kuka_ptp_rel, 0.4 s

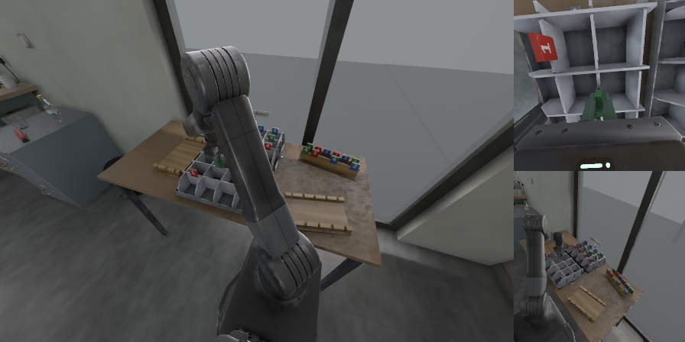R joints -55 43 79 0 57 -36, 421 403 116, 0 0 -100, 100 1 0, 11. Torso joints 448. Base. Head 19 46. Camera -93 29 690, 66 23 -72, 33 -95 0

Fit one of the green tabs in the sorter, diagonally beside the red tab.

PTP_REL {A1 0.03, A2 1.35, A3 0.72, A4 0.00, A5 -2.07, A6 -0.03}
GRIP(0.0)
